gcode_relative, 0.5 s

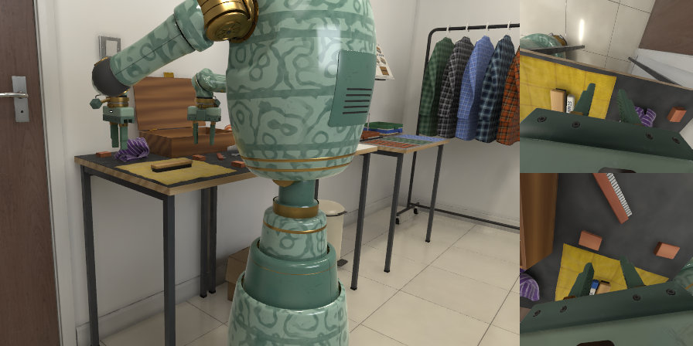R 479 -80 878, 0 1 -100, -84 -54 0, 47. L 556 206 879, 0 0 -100, 100 0 0, 40. Base. Camera -625 868 1094, 64 -73 -22, -75 -67 4

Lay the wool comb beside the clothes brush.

T1 G91 G1 X15.4 Y-77.4 Z-2.8 A-0.2 B-0.2 C18.1 S47.4
